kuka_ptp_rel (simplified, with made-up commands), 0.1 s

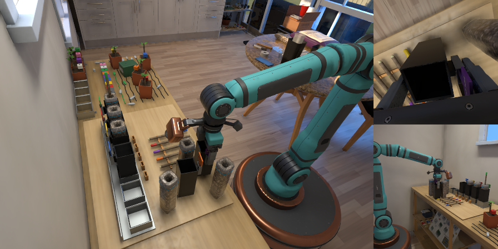R joints -14 -8 113 0 74 4, 552 126 907, 0 0 -100, -18 98 0, 84. Camera 696 626 1490, -9 -74 -67, -100 5 8

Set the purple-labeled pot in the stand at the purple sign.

GRIP(74.6)
